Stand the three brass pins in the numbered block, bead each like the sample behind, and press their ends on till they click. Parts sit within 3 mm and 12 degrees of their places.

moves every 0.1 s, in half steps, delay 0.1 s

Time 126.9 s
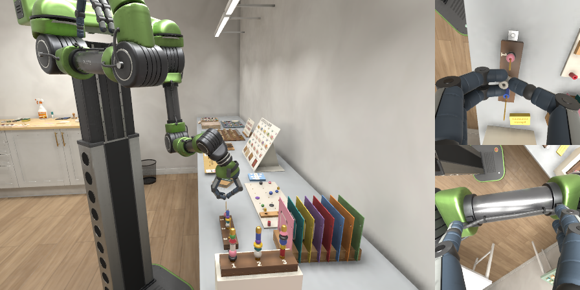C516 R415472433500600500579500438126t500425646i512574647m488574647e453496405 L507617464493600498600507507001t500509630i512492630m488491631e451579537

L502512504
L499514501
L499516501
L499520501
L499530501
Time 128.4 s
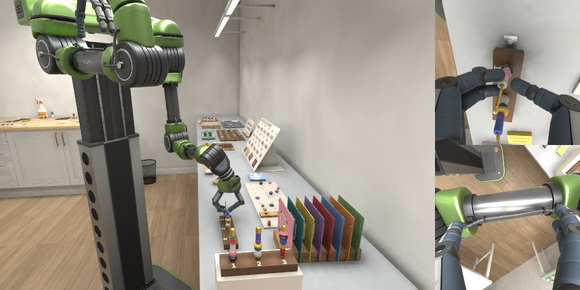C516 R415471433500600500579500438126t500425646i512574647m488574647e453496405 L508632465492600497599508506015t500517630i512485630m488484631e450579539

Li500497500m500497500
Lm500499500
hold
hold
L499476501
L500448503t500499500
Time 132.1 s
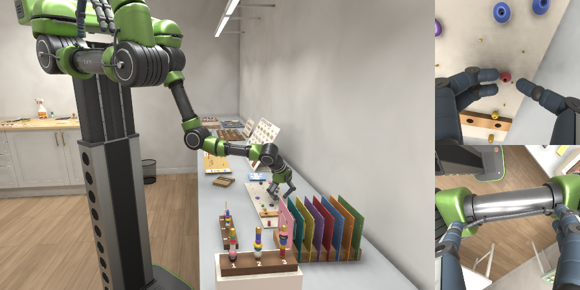C516 R416471433500600500579500438126t500425646i512574647m488574647e453496405 L572643505500600500597500524022t500520630i512481630m488481631e476574534

hold
hold
hold
Lt500495500i500504500m500504500
Li500505500m500505500
Lt500495500m500505500
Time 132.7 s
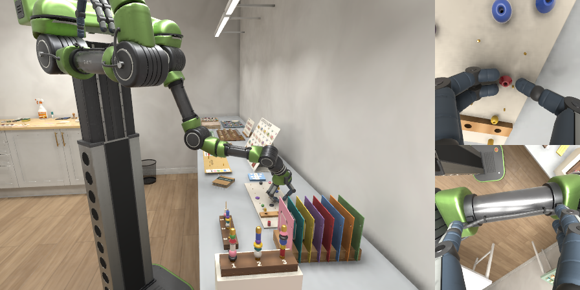C516 R416471433500600500579500438126t500425646i512574647m488574647e453496405 L572644505500600500597500524016t500516630i512484630m488484631e476574534

Lt500495500i500505500m500505500
Lt500495500i500505500m500505500
Lt500495500i500505500m500505500
Lt500495500i500505500m500505500
Lt500500499i500505500m500505500
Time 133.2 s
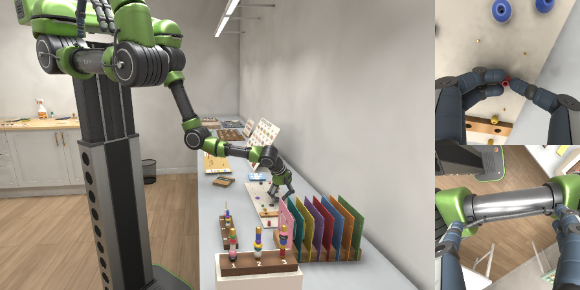C516 R416471433500600500579500438126t500425646i512574647m488574647e453496405 L572644505500600500597500524005t500511630i512489631m488489631e476574534

Lt500500499i500505500m500506499
Li500506499m500506499
Lt500496498i500501499m500502498
Lt500495498
hold
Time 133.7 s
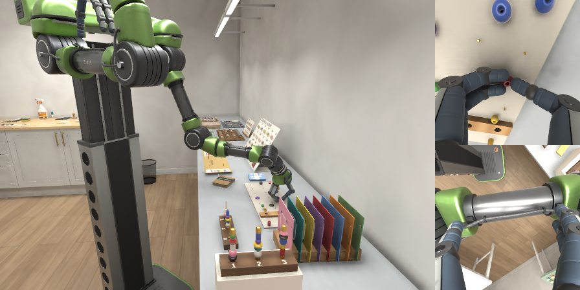C516 R416471433500600500579500438126t500425646i512574647m488574647e453496405 L572643505500600500597500524003t500511629i512492631m488490632e476574534

hold
L499482501
L494462497
L471444484
L442440466
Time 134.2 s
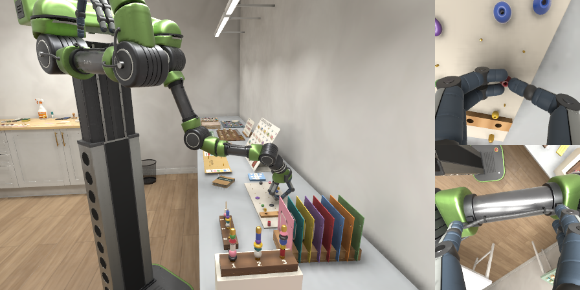C516 R416471433500600500579500438126t500425646i512574647m488574647e453496405 L572640504500600500597500524002t500509629i512492631m488489632e476574534

L415442450
L401444443500502500500
L394448439500504500500
L391450436500504500500
L391454433500506500500
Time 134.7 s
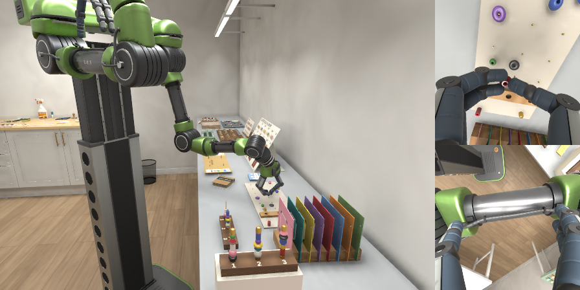C516 R415471433500600500579500438126t500425646i512574647m488574647e453496405 L551627492501600500597499522002t500509629i512492631m488489632e462578536

L391458433499506501500
L389462435500508503500
L388466436500510503500
L386468435500512503500
L386472432499512501500
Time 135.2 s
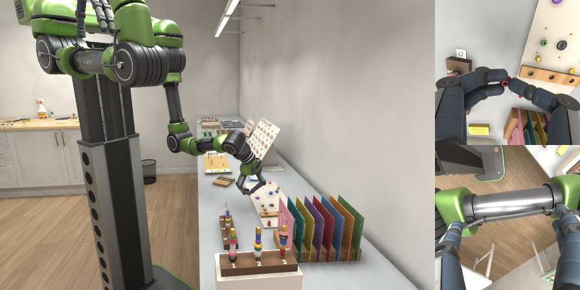C516 R416471433500600500579500438126t500425646i512574647m488574647e453496405 L528619477500600500599500516002t500509629i512491631m488489632e454579538

L388474433499514501500
L394480436499514501500
L412490448500512500500
L436500463500508500500
L464504481
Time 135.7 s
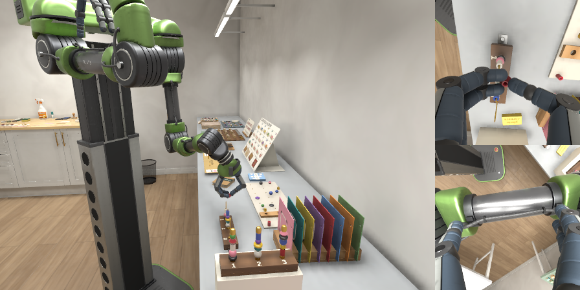C516 R415471433500600500579500438126t500425646i512574647m488574647e453496405 L509616465501600500600499508002t500509629i512491631m488489632e451579538

hold
hold
L499500501
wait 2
L503502508496502510500
L509506514494502516500
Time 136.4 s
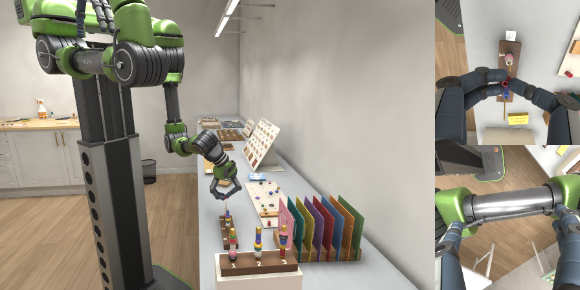C516 R415471433500600500579500438126t500425646i512574647m488574647e453496405 L506617463500600500600500507002t500509629i512491631m488489632e450579538

L509508514494500516500
L506512508
L502512504
L499514501
L499516501
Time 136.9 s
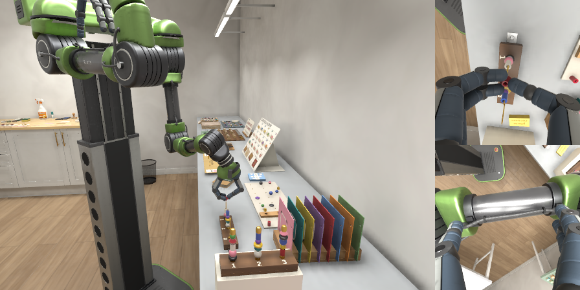C516 R416471433500600500579500438126t500425646i512574647m488574647e453496405 L508619465492600497599508506002t500509629i512491631m488489632e451579538

L499520501
L499532501
L499542501
L497538503
L499524501t500499500
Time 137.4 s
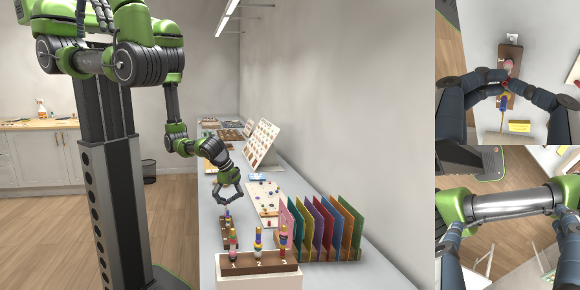C516 R415471433500600500579500438126t500425646i512574647m488574647e453496405 L508625465492600497599508506002t500509629i512492631m488489632e450579539

L499512501i500501500m500501499
Lt500501500i500499500m500499500
L499500501t500502500i500497500m500498500
Lt500504500i500496500m500497500
Lt500505500i500495500m500495500
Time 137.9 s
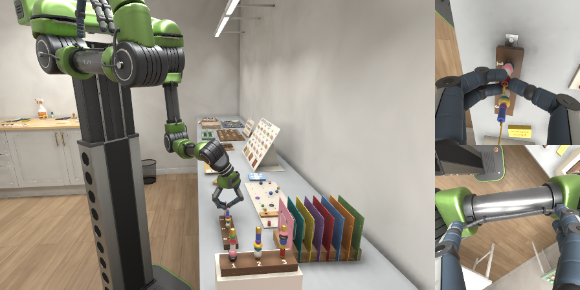C516 R415471433500600500579500438126t500425646i512574647m488574647e453496405 L508628465492600497599508507005t500510629i512490631m488488633e450579540

Lt500509500i500491500m500492499
Lm500494499
Lm500496499
Lm500499499
hold
